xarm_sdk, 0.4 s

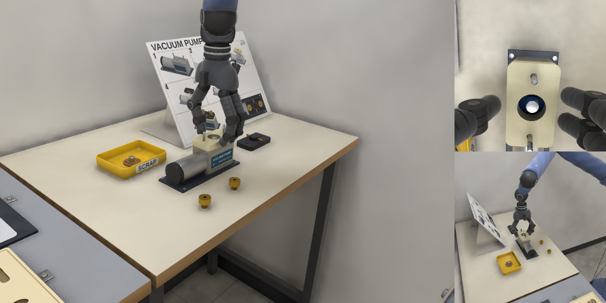R 796 -124 94, 0 0 -100, -96 -27 0, 62, tips 0 -43 176, 15 42 178, -15 42 178. Base. Camera 71 351 444, 74 -53 -42, -56 -83 5
arm.set_servo_cartesian([796.2, -124.5, 93.8, -179.9, -0.1, -74.2])
arm.set_gripper_position(345)
arm.move_thumb(0.0, -42.7, 176.1)
arm.move_index(15.2, 41.7, 177.8)
arm.move_middle(-15.2, 41.7, 177.8)
base.move(0.0, 0.0, 0.0)

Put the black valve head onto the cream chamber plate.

arm.set_servo_cartesian([819.2, -193.0, 109.6, -179.9, -0.1, -74.2])
arm.set_gripper_position(378)
arm.move_thumb(0.0, -45.9, 176.1)
arm.move_index(15.2, 44.5, 177.8)
arm.move_middle(-15.2, 44.5, 177.8)
